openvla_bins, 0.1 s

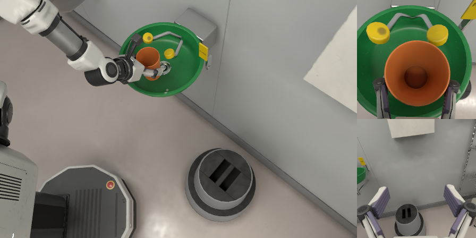R -34 422 534, 77 -59 25, 64 73 -25, 96. L -90 -177 888, 51 -25 82, 75 60 -28, 67. Camera 1734, -6 -36 -93

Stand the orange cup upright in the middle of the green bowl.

128 128 128 128 128 128 255 129 126 138 128 128 128 165
